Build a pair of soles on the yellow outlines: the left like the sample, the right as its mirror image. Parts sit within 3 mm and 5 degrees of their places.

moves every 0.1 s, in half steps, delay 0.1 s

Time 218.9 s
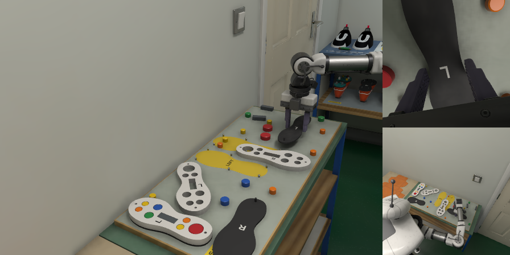C526 R585642531499600499581500442051e674585514

R427482453500552500500
R408498441500564500500e420490530
R405500440500566500500
R406500438500568500504
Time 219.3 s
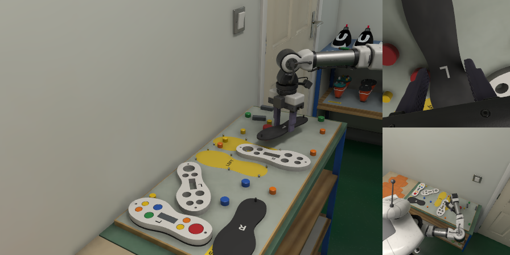C526 R568640520499600499551499414050e659582519

R406500438500568500500
R406498438501568502500
R407498439501568502500
R407500439498568501500
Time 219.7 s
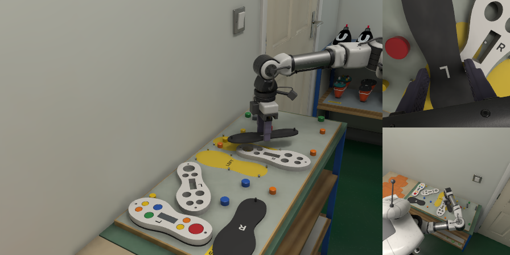C526 R549640507500600500505500400050e638578522

R407502439498568501500
R408510441499566503500
R415518444501562502500
R434520456500548500500
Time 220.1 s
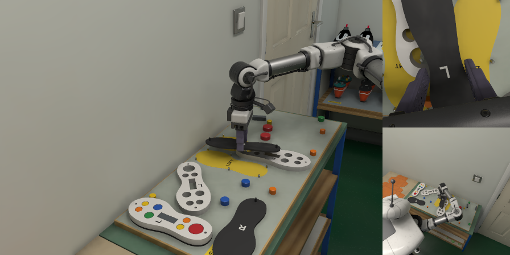C526 R530642495499600499459499409050e617577520

R454516470500534500500
R477510486499518503500
hold
hold
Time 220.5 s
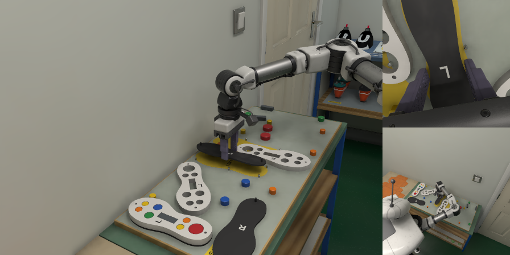C526 R524644491499600499445499416050e610577519

hold
R500514500502500499500
R501528502
R503530501
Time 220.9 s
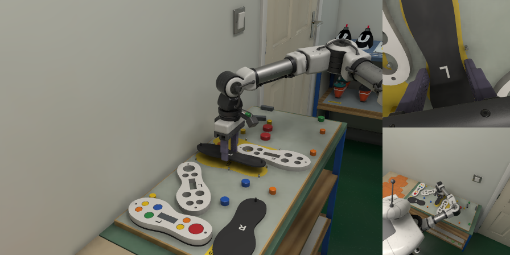C526 R524647491499600500445499416050e610578519

R501524502
R500520500
R500518500500500500527
R500510500
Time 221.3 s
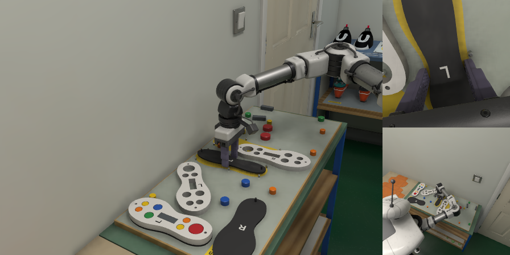C526 R524652491499600500445499416050e610581519

R500504500
hold
hold
hold
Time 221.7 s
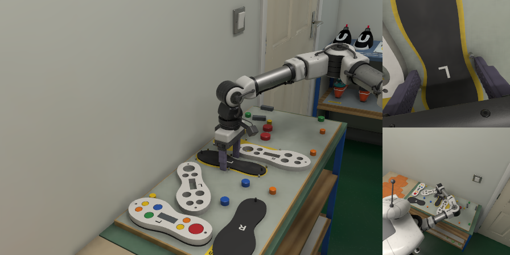C526 R524652491499600500445499416077e610581519

R500496500
R500476500
R500454500
R500444500
R500450500
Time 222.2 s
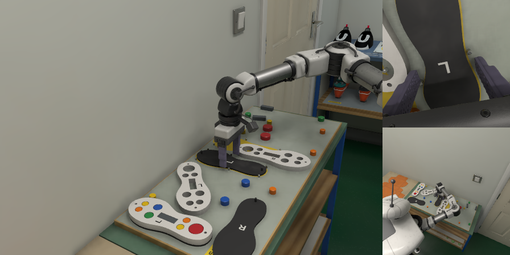C526 R524646491499600500445499416077e610577518

R500470500
R500488500
hold
hold
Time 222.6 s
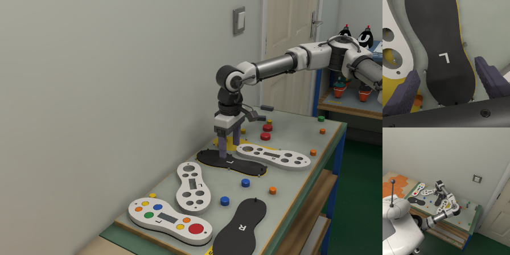C526 R524641491499600500445499416077e611575518

R488494488499510498500
R470488474499524498500
R449490454500540500500
R434498442500554500500
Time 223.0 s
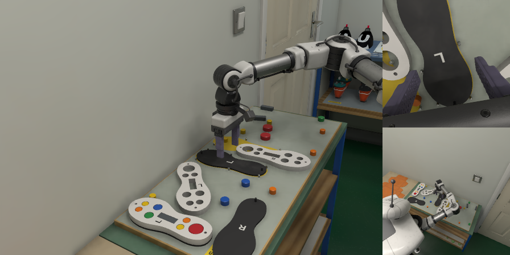C526 R520639487500600499436499423077e604574516

R426500432500562500500e413500461
R422500430500564500500
R425502431500562500500
R428504436500558500500
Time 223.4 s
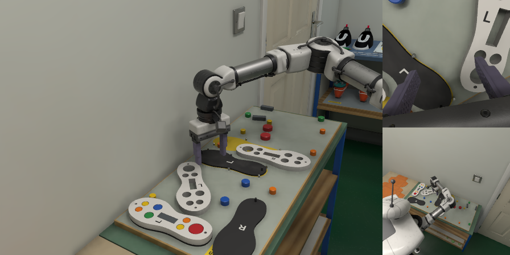C526 R505639474500600499410500457077e586573507

R444510450500546500500
R463512466501532502500
R482508485501516502500
hold
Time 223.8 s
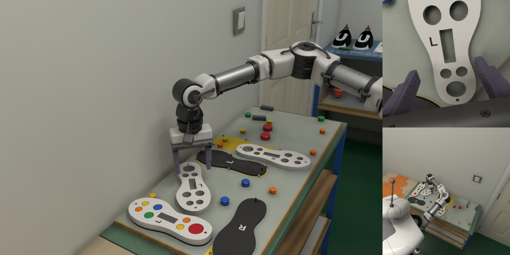C526 R495641464501600500401501486077e577574500

hold
hold
R500516500
R500530500
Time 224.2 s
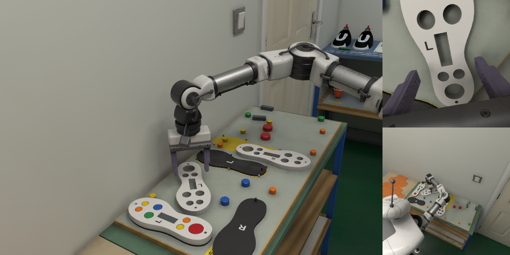C526 R494641464500600500401500486077e577575500

R500536500
R500532500
R500528500
R500524500500500500478
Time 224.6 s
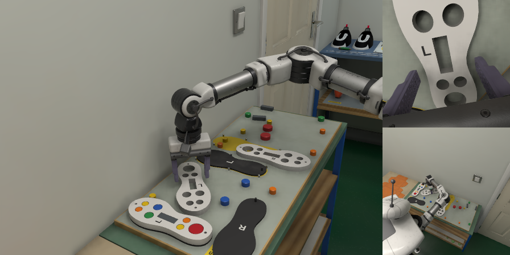C526 R495648464501600500401501486077e576578500

R500514500
hold
hold
hold
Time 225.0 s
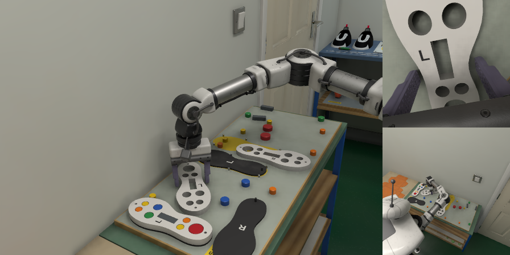C526 R495651464500600500401500486069e576579500

hold
R500496500
R500478500500500500492
R500456500
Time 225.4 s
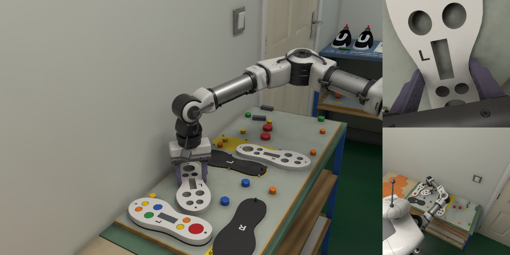C526 R495649464501600500401501486061e576578500

R503442501498496501500
R507440503500488500500
R515458505500464500500
R523482507500440500500
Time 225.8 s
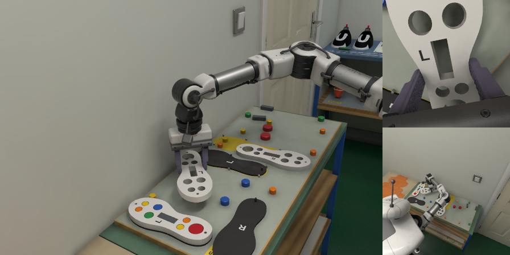C526 R496638465500600500403500475061e579573501

R528498511499426498500
R529500513501424497500
R526500512502424499500
R526500512500424500500
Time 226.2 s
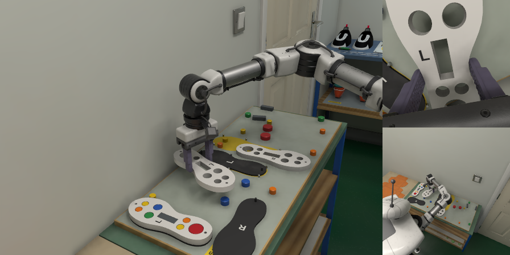C526 R502638467500600500430501429061e583574505

R527500514500424500500
R527500514500424500500
R524500513500422500500
R524500513499422498500
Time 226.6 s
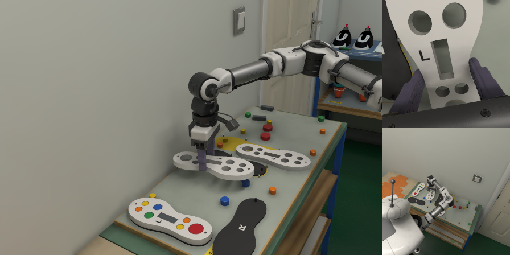C526 R507638470500600500478500403061e589575509

R525500515501424497500e525518518
R524500516502424499500e524516516
R524500516500422500500
R523498514499422498500
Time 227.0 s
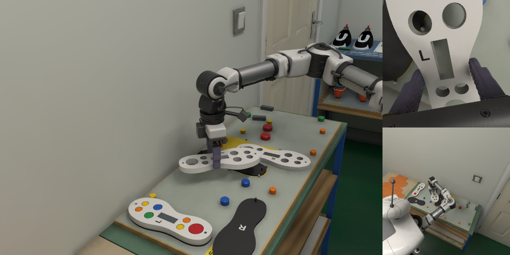C526 R512638473500600500532500405061e594578512

R521498515499424498500
R521500515500424500500
R522502517500424500500
R522500517500422500500
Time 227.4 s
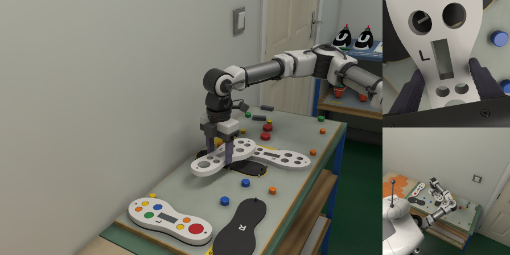C526 R517638476499600500577500436061e599580515

R520500518500422500500
R518500517500422500500
R519502519501424497500
R519504519501424497500
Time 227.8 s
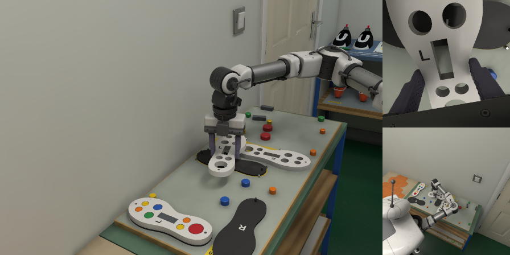C526 R521638480499600499599500487061e603582517

R519508519500424500500
R518510517500422500500
R518510517500422500500
R517510520499424498500
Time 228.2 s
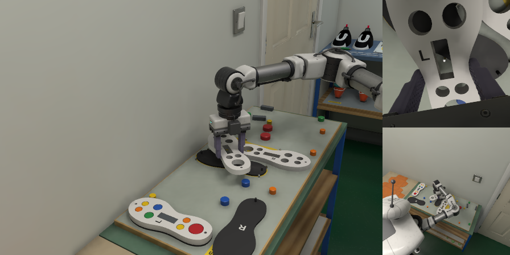C526 R524640484500600499591501541061e608585519

R515510521499424498500
R513510522502426499500
R510508517502440499500
R509506511500458500500
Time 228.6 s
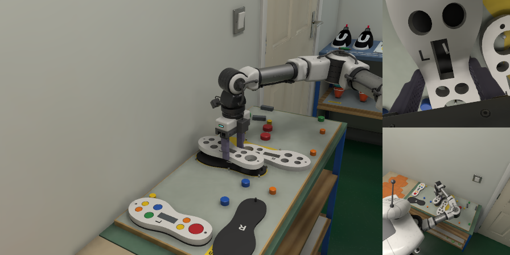C526 R527642488501600499560500580061e611587520

R503504505500478500500
R501500502
hold
hold
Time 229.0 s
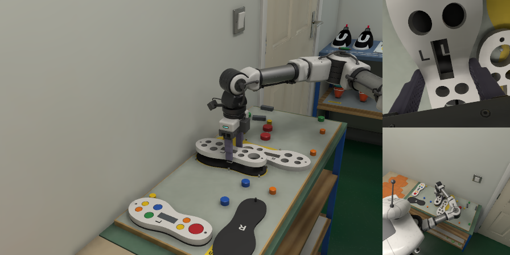C526 R528642489501600499552500585061e612587520

R500500500
R500506500
R500510500
R500512500
R500512500498498501500
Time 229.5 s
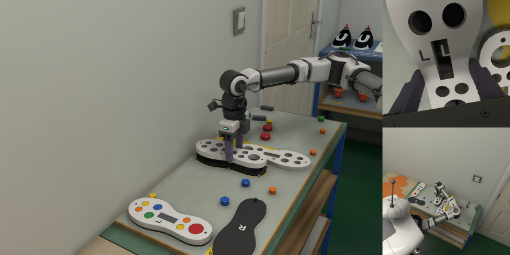C526 R528644489501600499552500585061e612588520

R502512499
R502510499
R500510500
R500512500e495512499
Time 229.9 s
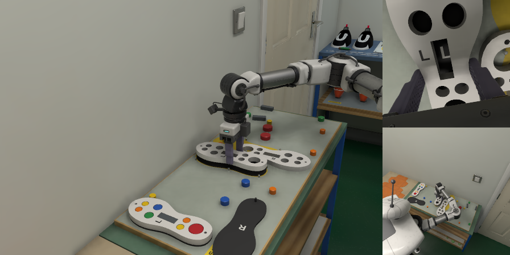C526 R528647489500600498551501586061e612590521

R500512500
R500512500
R500510500
hold
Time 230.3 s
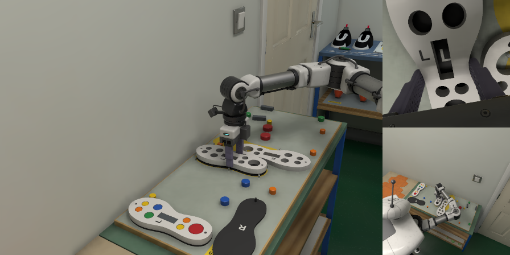C526 R528649489500600498551501586061e612592521

hold
hold
R500500500500500500510
R500500500500500500509
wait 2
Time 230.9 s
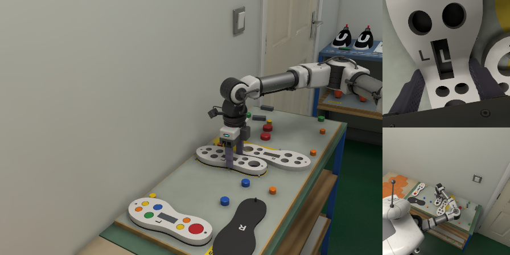C526 R528649489500600498551501586071e612592521

hold
hold
R500496500
R500478500
R499460503
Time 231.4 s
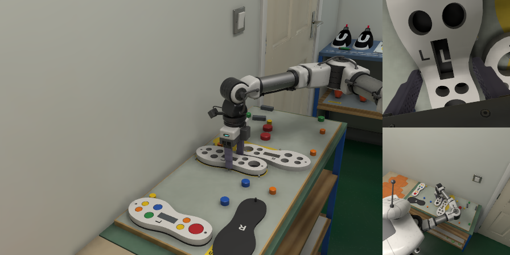C526 R528649489500600498551501586070e612591521

R495450515
R489454532501502502460
R480472564503504505460
R471492590507504508460
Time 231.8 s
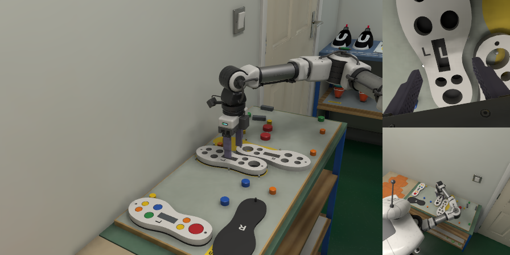C526 R526639493499600499552501585070e613587520

R467502604508504509500
R469506599508504509500
R477510577505504509471
R484514552503502505500
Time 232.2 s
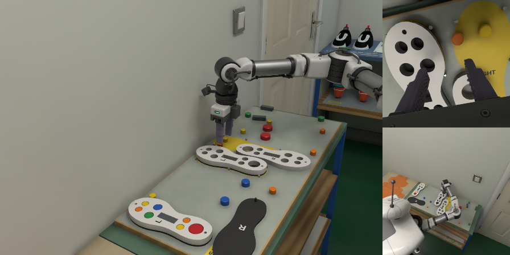C526 R520640513493600503554501584036e613587521

R492510526
hold
hold
hold
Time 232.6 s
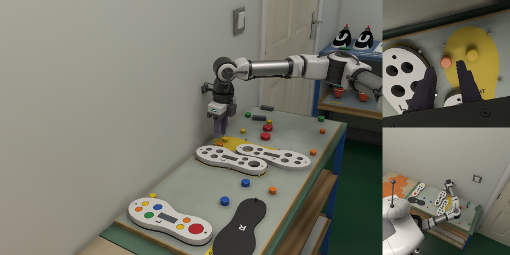C526 R518641518492600504555501584029e613588521

hold
R500514500
R499528498
R499534498
R500530500
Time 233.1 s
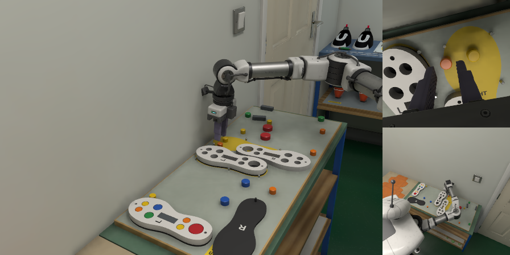C526 R518645518492600504555501584029e613590521

R500526500
R500522500
R500514500
hold
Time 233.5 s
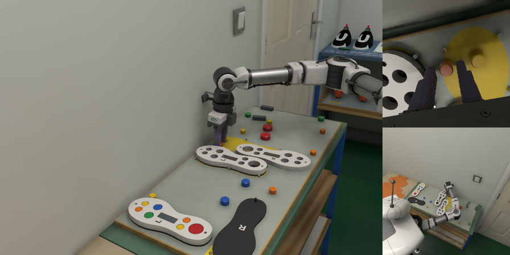C526 R518650518492600504555501584029e613592521

R500500500
R500500500501500502481
hold
hold
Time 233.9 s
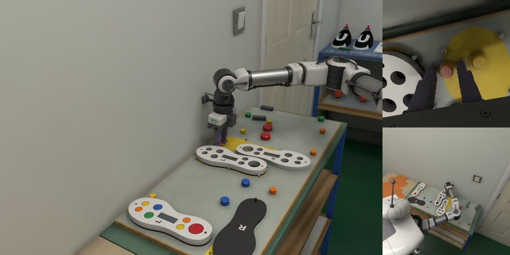C526 R518650518491600505555501584029e613592521

hold
hold
hold
R500496500
R500482500
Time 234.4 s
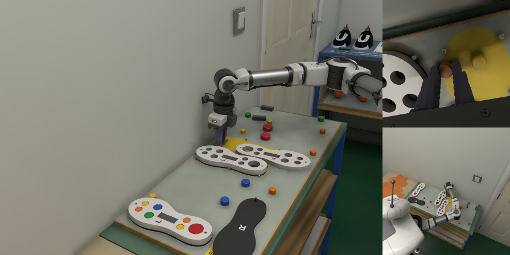C526 R518650518491600505555501584017e614592521

R500464500
R500446500
R495442496e493476497
R479456473e477484493
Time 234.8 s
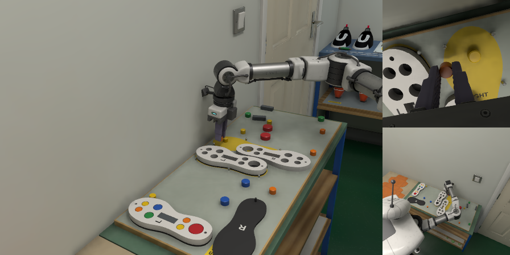C526 R518641518491599505555501584017e613588521

R459480448
R448504433
R447520432
R458524446
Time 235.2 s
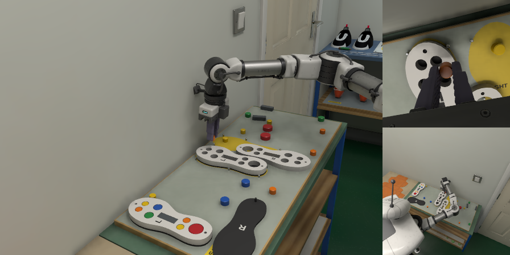C526 R509640505491600505555501584017e603587517

R471518464
R485510483500500500500
hold
R499500498
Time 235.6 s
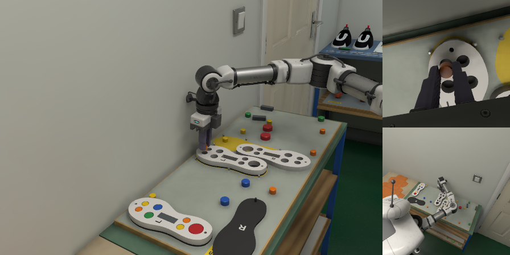C526 R505642500492600505555501584017e598588515

hold
R500500500
R500510500
R502518499
R502522499
R501518502
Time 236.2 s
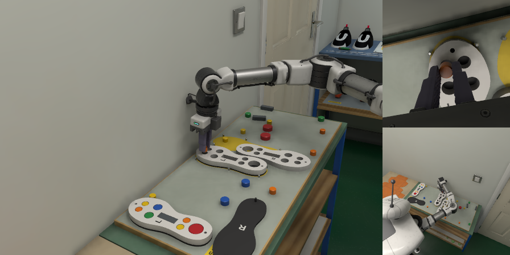C526 R505645500492600505555501584017e598589516

hold
R500504500
hold
hold
R500500500500500500510
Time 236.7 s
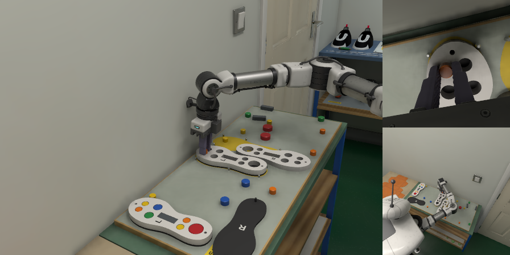C526 R505647500492600505555501584017e598590516

hold
hold
hold
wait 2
R500490500
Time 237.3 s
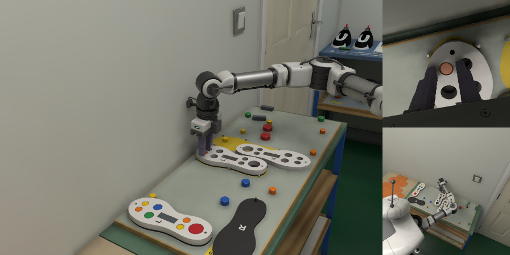C526 R505647500492600505555501584027e598590516

R500472500
R509462511
R522464533
R540478558500500500508
